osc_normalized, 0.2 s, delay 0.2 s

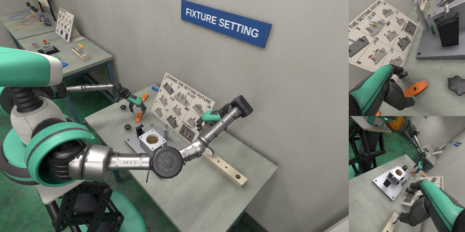R 519 -356 307, 0 0 -100, -19 98 0, 44, tips 15 17 124, 24 76 125, 7 77 125, -10 40 66, -22 39 59. L 513 214 53, 0 0 -100, -68 73 0, 46, tips 15 -16 125, 23 -77 125, 7 -77 125, -10 -40 66, -22 -39 59. Base. Camera 8 -691 963, 50 53 -68, 73 -68 0

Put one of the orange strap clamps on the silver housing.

[0.000, 0.000, 0.000, 0.000, 0.000, 0.000, 0.07, 0.000, 0.000, 0.000, 0.000, 0.000, 0.000, 0.000, 0.000, 0.000, 0.000, 0.000, 0.000, 0.000, 0.000, 0.000, 0.004, 0.000, -0.064, 0.000, 0.000, 0.000, 0.04, 0.000, 0.000, 0.000, 0.000, 0.000, 0.000, 0.000, 0.000, 0.000, 0.000, 0.000, 0.000, 0.000, 0.000, 0.000, 0.000, 0.000, 0.000]
